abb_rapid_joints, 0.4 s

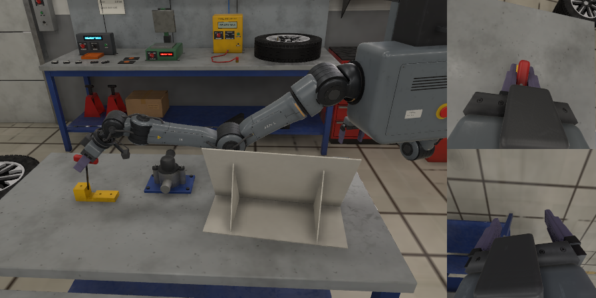R joints 15 -3 -8 91 -3 -100 11, 527 -171 794, 9 1 -100, 0 -100 -1, 94. L joints 15 51 78 54 -1 -63 -8, 170 1021 994, 16 67 -72, 97 -25 -1, 23. Torso joints 411. Base. Camera -866 709 1554, 87 -14 -47, -17 -98 -2
T_ROB_R: MoveAbsJ [14.7,-2.6,-7.7,90.8,-3.0,-100.3,11.0], vmax, fine, tool0;
T_ROB_R: g_MoveTo 94.0;
T_ROB_L: MoveAbsJ [14.5,51.1,77.9,54.3,-1.4,-63.2,-7.8], vmax, fine, tool0;
T_ROB_L: g_MoveTo 22.5;
Set_torso [410.9];
Set_base [0.0,0.0,0.0];

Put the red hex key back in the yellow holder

T_ROB_R: MoveAbsJ [14.8,-2.7,-7.8,90.7,-3.0,-100.3,11.1], vmax, fine, tool0;
T_ROB_L: MoveAbsJ [16.5,55.8,75.9,45.9,-1.4,-58.8,-7.4], vmax, fine, tool0;
T_ROB_L: g_MoveTo 0.0;
